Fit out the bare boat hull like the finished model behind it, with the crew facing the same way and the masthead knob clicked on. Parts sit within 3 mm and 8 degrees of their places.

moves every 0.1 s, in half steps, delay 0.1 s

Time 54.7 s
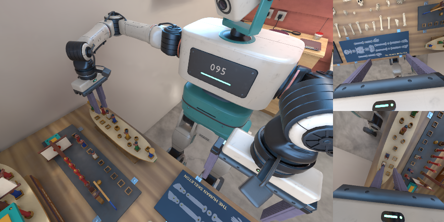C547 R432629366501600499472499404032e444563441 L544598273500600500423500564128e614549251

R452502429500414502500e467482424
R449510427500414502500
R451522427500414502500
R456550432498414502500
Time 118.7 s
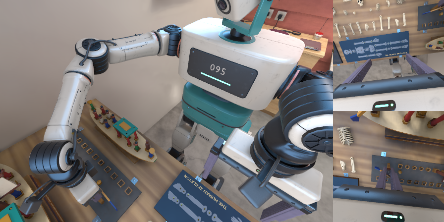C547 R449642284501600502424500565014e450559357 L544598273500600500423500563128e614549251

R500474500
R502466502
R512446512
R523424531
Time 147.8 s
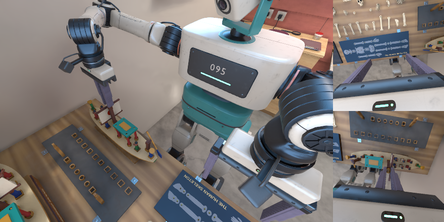C547 R450610357501600500423500564015e441551431 L544598273500600500423500564128e614549251

hold
hold
R500502500500500500510
hold
hold
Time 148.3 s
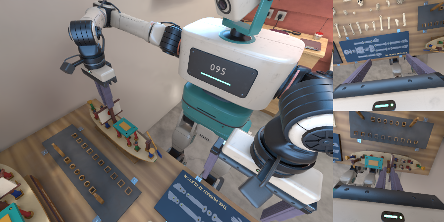C547 R450610357501600499423501564015e441551431 L544598273500600500423500564128e614549251

hold
hold
hold
R500492500
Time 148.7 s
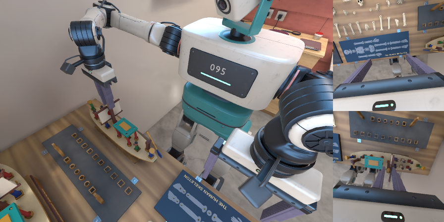C547 R450610357501600500423501564025e441551431 L544598273500600500423500563128e614549251

R500480500
R498472500
R496476503
R494484503
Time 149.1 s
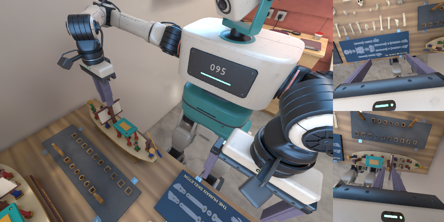C547 R450605357501600500423501564025e441550431 L544598273500600500423500563128e614549251

hold
R500498500
R500500500502500502475
hold
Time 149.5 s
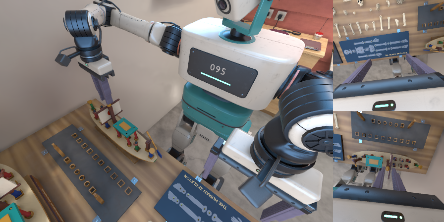C547 R449604357500600500423500564025e441550431 L544598273500600500423500564128e614549251

R500500500500500500500
hold
hold
hold
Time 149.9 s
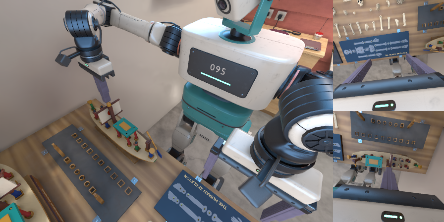C547 R449604357500600500423500564000e441550431 L544598273500600500423500564128e614549251

R500502500
R500508500
R500514502
R500514502
R500516502
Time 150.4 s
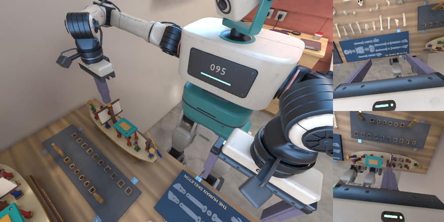C547 R449606357500600500423500564000e441550431 L544598273500600500423500564128e614549251

R498522502
R499526504
hold
hold
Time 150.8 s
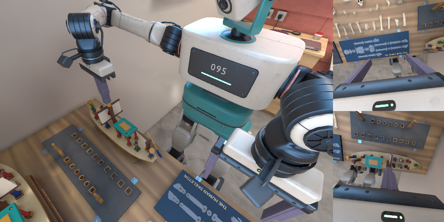C547 R449606357500600499423500564000e441551432 L544598273500600500423500564128e614549251

hold
R498516502
R500508502
R500504500
R500496500
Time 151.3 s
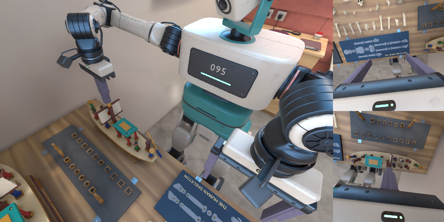C547 R449606357500600500423500564000e441550431 L544598273500600500423500563128e614549251

R500480500
R498460498500500500540e503478493
R492442487500500500540
R484436474500500500540
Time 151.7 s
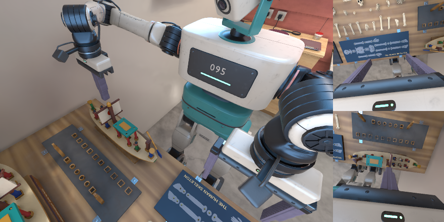C547 R448596355500600500423500564016e441546429 L544598273500600500423500563128e614549251

R473456458500500500540
R465484449500500500540
R468498457500500500524
R479500471
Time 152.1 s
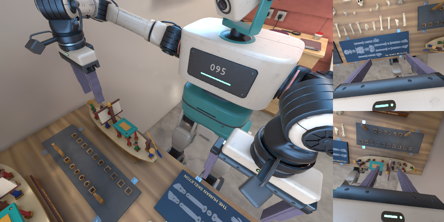C547 R442592347501600500424501564070e440542420 L544598273500600500423500563128e614549251

R492500487
R497500496
hold
hold
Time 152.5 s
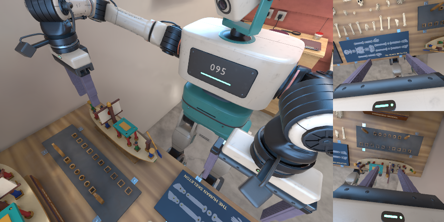C547 R441592345501600500423500564070e440541418 L544598273500600500423500564128e614549251

hold
hold
hold
hold
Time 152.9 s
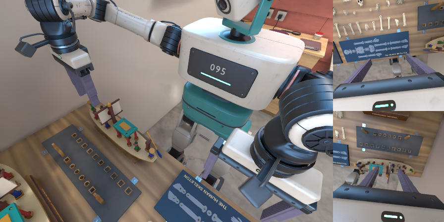C547 R441592345500600500424500564070e440541419 L544598273500600500423500564128e614549251

hold
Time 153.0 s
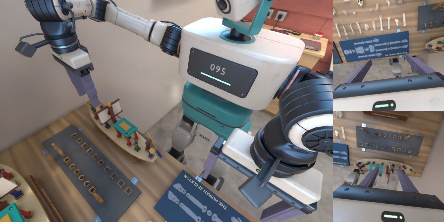C547 R441592345500600500424500564070e440541419 L544598273500600500423500563128e614549251

hold
hold
hold
hold
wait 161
done
